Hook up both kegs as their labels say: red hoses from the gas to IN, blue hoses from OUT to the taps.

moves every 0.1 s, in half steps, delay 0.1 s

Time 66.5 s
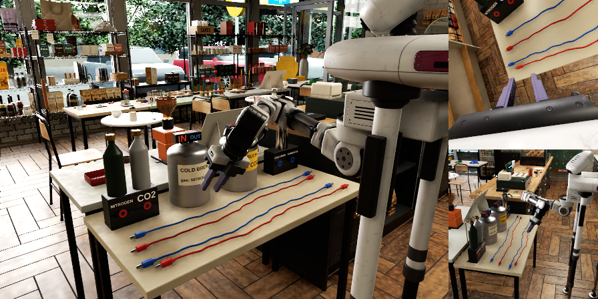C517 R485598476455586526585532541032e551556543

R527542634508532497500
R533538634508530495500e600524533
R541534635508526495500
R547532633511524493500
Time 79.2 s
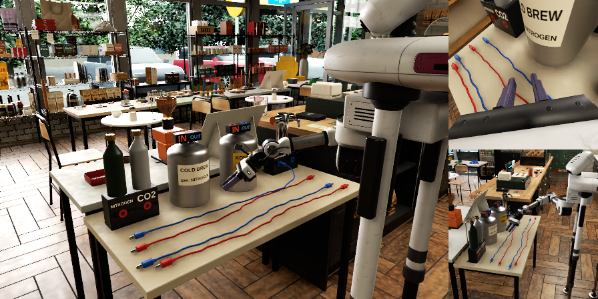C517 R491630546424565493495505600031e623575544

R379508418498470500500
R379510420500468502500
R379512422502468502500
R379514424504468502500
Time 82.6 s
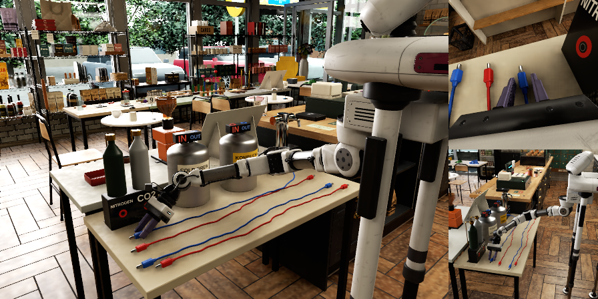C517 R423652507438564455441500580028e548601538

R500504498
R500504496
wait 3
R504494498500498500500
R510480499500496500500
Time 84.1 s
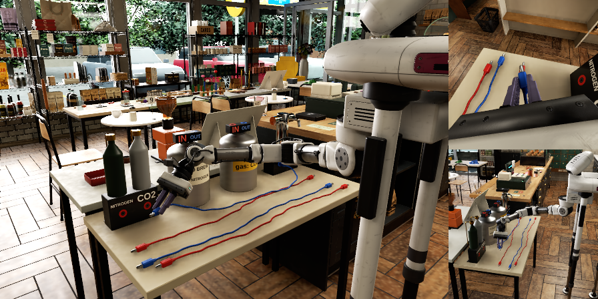C517 R445624501452563439413474542015e563593546

R568420505524452534500
R563422516528454536500
R556424530532458538500
R549426541533462540500
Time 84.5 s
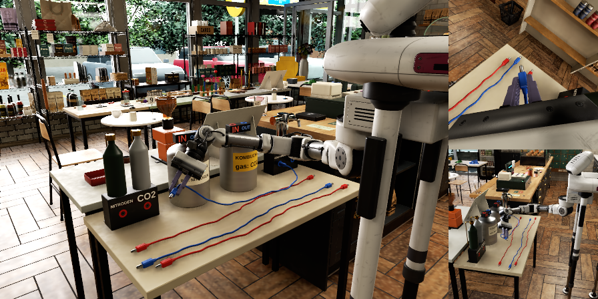C517 R459608503458564436415448505015e572590549

R543428553537466543500
R536432563539470541500
R529434572544474539500
R525438580546478537500
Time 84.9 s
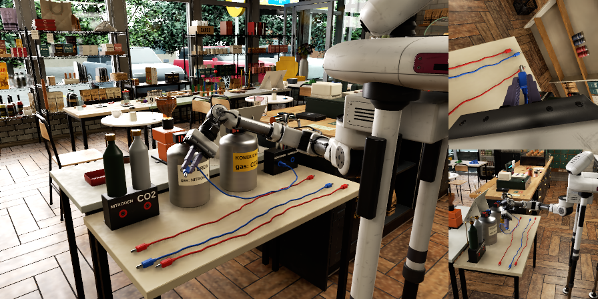C517 R467593514453567443436429469016e580585551

R520440588550484535500
R516440593552488532500
R509442599557494524500
R505444605557500518500
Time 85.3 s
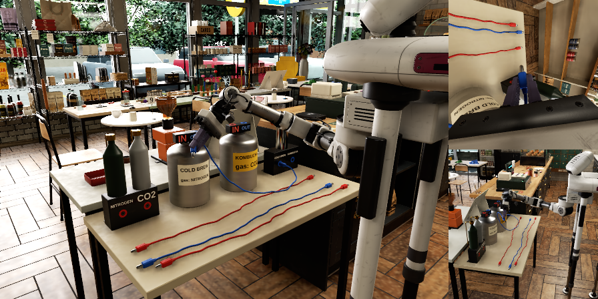C517 R472580532442572463458434437016e587577552

R503448608557510512500
R499452608556522506500
R493458606552534497500
R489466600547542491500
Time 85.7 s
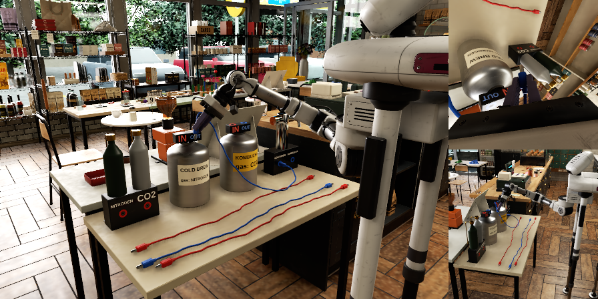C517 R472570555436577500455461420016e590563551

R488474593541550485500
R486484585533556482500
R487494571525556482500
R490506557519550483500
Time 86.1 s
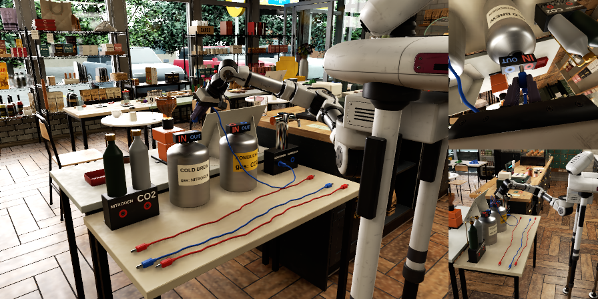C517 R470565574452578541425489435016e582546548

R493512540513536487500
R497514522507522492500
R499510510
R500504502502504500500
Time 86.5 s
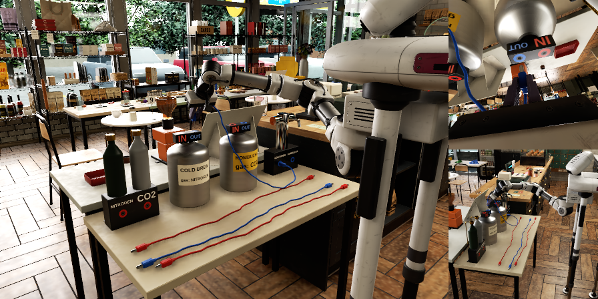C517 R469567581470577556412500453016e574542546

hold
hold
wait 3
R498502500
hold
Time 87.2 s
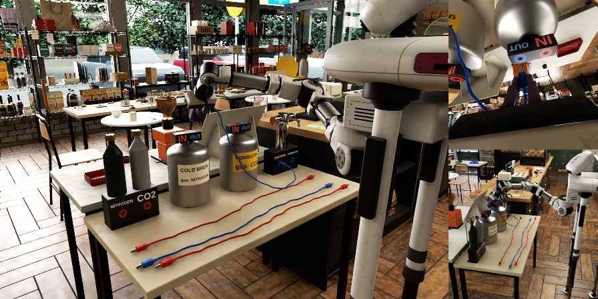C517 R469567581470576557411500453016e574542546

hold
hold
R502508502
R500518504
R500524502
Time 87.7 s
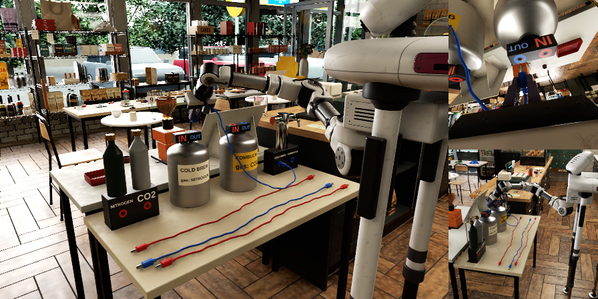C517 R469568582470576557411500453016e574543546

R500524500
R500526500498500498500
R500528502
R500520500
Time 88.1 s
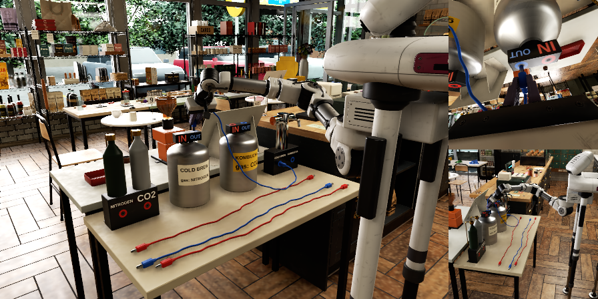C517 R469573582470577557411500453016e574545547

hold
hold
hold
R500522502496500498500
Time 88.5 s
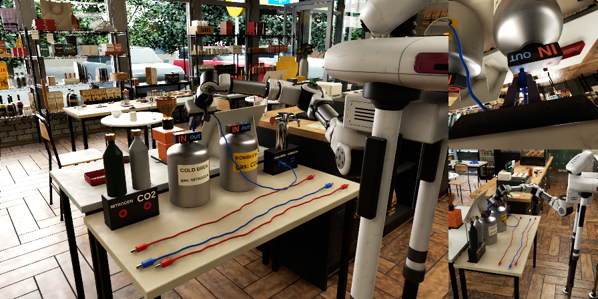C517 R469574582470576557412500453016e575545547

R500536504494500496500
R498546506492500495500
R497554508
R497552508492500493500
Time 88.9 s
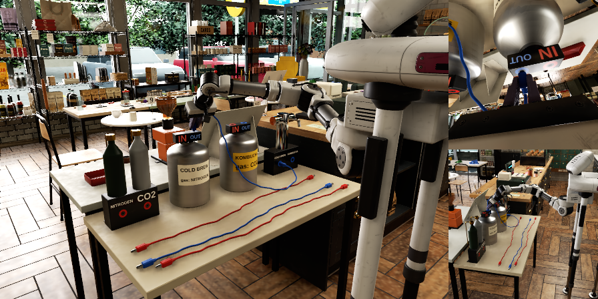C517 R469577582470577556412499453016e574547548

R497548508
hold
hold
R495554510
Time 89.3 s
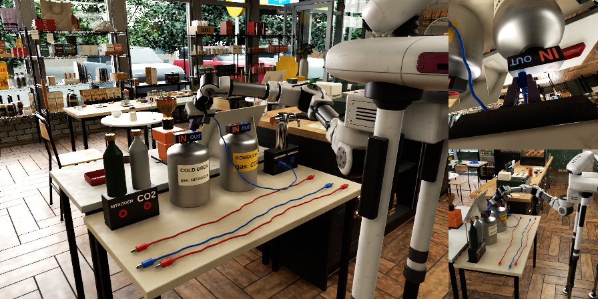C517 R469577582470577556412500453015e574546547

R495556508490500493500
R498544506492500495500
R498528504494500498500
R500510502498500500500
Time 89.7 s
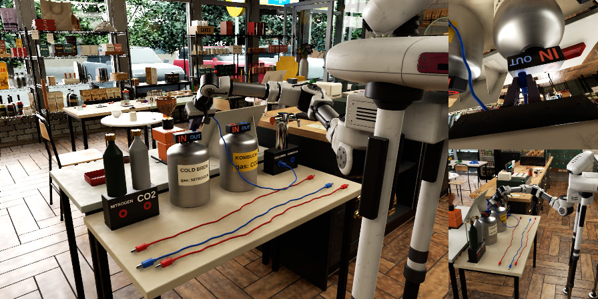C517 R469577582470577557412500453015e574546547

R500498500500500500500
R500494498
hold
hold
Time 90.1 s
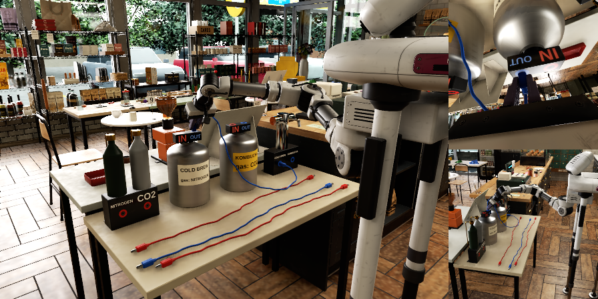C517 R469577582470577557412500453015e575546547

R502494498502500502516
hold
hold
hold
